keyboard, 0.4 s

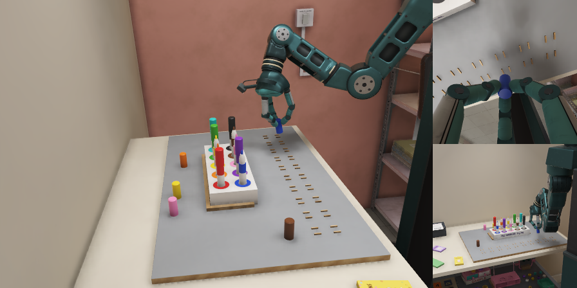R 167 378 988, 17 98 5, 70 -16 70, 14, tips 0 -15 151, 14 8 151, -13 7 151. Camera 498, -2 41 91, 100 6 0

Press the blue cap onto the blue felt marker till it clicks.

> a50 r31 s104 i3 q11 l3 x3
